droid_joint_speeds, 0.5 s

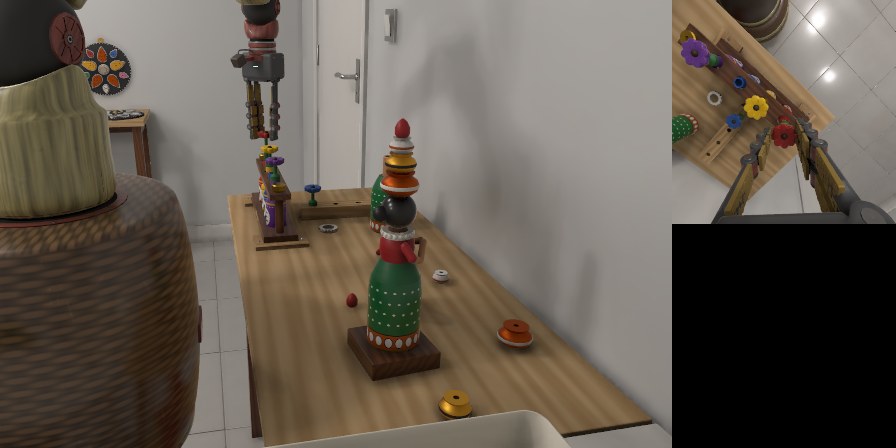R joints -64 39 22 62 0 56 18, 354 658 196, 0 -1 -100, -71 70 -1, 37. Torso joints 257. Camera 238 -721 450, 19 92 -34, 98 -20 1

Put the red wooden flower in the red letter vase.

[0.00, 0.03, 0.04, 0.01, 0.00, -0.10, 0.00, 0.79, 0.000]
